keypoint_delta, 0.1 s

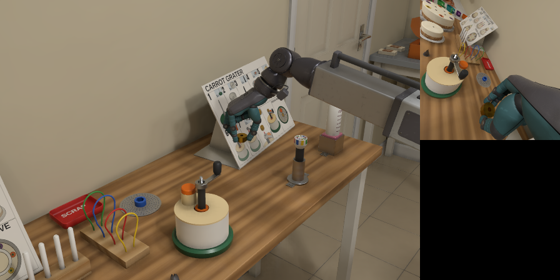R 76 535 1116, 0 100 1, -100 0 3, 23, tips 15 27 121, 24 64 123, 6 65 122, -8 28 65, -17 31 57. Base. Camera 1635, -1 44 90, 100 2 0

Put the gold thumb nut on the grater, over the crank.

R473490459484500503514500491t501515496i499492498m500494498r500500499l501500501 B500500500
